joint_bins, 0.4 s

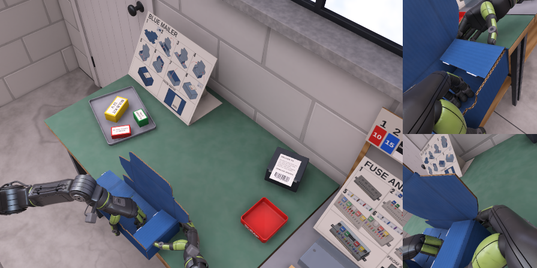R joints 24 22 -12 84 87 -69 21, 504 -93 915, -31 90 -31, 95 27 -17, 96, tips 19 -9 123, 21 104 125, 4 104 125, -12 104 122, -28 101 104. L joints 28 22 -40 113 38 -79 27, 426 14 870, -15 -22 -96, -87 50 2, 53, tips 16 -10 124, 21 -78 125, 4 -77 124, -11 -70 120, -28 -76 109. Torso joints 434. Base. Camera 236 -542 2012, 43 47 -77, 74 -67 0

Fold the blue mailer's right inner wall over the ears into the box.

127 128 128 129 128 128 128 239 126 128 128 128 129 128 128 128 128 128 128 128 128 128 128 123 133 134 146 119 138 131 140 128 128 128 128 128 128 128 127 128 128 128 128 128 128 128 128 128 128 128
